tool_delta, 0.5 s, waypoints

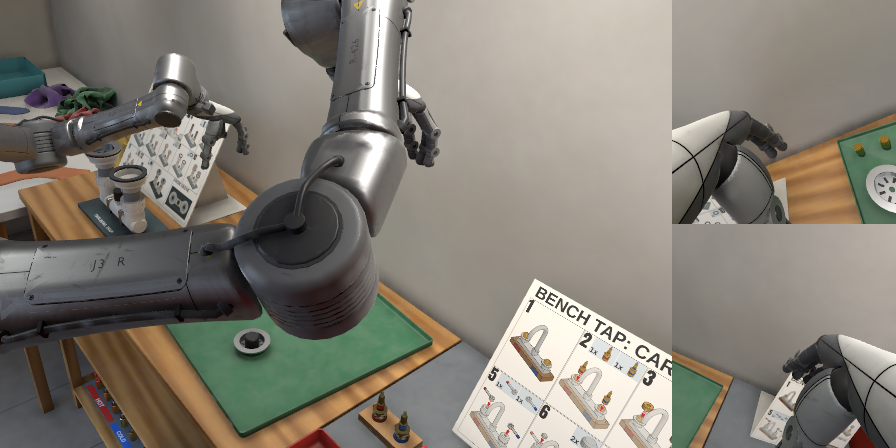R 80 354 770, 0 100 0, 89 0 47, 104, tips 9 -10 133, 25 112 135, 7 113 135, -11 113 131. L -222 587 1259, 1 100 1, -58 2 -81, 96, tips 9 5 134, 26 -107 136, 7 -107 135, -11 -44 71. Base. Camera 843, 3 51 86, 100 -5 0

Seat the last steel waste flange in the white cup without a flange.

R499500500500500500500 L613493620500501514499t500500500m500500500r500500500 B500500500
